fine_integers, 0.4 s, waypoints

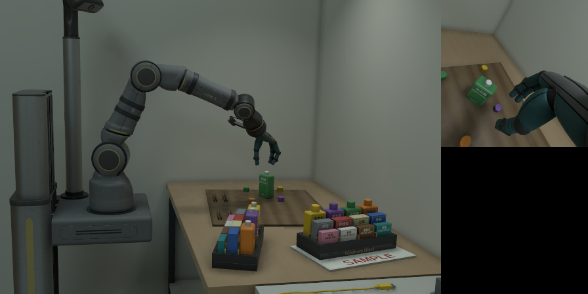R 551 55 148, -3 11 -99, 94 34 1, 42, tips 13 12 105, 18 66 105, 3 67 106. Base. Camera 70 -1605 470, 19 97 -16, 98 -19 2
55120,5544,14802,-17609,-24982,-1086,4190,1310,1220,10472,1772,6649,10544,329,6692,10551,0,0,0

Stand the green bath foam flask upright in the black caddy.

58002,12132,11352,-16448,-25987,-894,4222,1318,1201,10472,1765,6617,10539,333,6698,10547,4,10,0
